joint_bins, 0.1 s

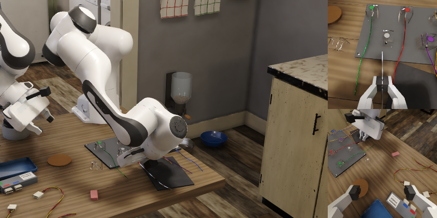R joints -16 -30 76 156 164 15 50, 345 -66 1072, 61 47 -64, 62 -79 1, 80. L joints 69 66 -61 104 53 100 -21, 493 199 924, -71 1 -71, 2 100 -1, 1. Camera 1770 -832 1823, -68 61 -40, 65 76 4

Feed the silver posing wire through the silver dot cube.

128 128 128 128 128 128 128 255 130 128 128 130 128 125 126 10
